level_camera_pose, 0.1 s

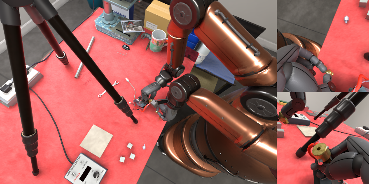R 81 651 227, -12 79 -60, -95 -28 -17, 0, tips 12 45 100, 18 34 102, 4 30 98, -8 37 47. L 121 590 174, -45 82 35, -47 -55 69, 1, tips 15 -28 91, 16 -46 92, 6 -38 54, -8 -36 48. Camera 1466, 6 91 41, 100 -6 0
R520663307488579440405472483000t500500500i500500500m500500500r500500500 L530648294455582535453445569001t500500500i500500500m500500500r500500500

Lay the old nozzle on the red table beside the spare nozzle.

Rt506520487i492483488m500496498r500499500 L531649290460586532479458588000t502487493i502509494
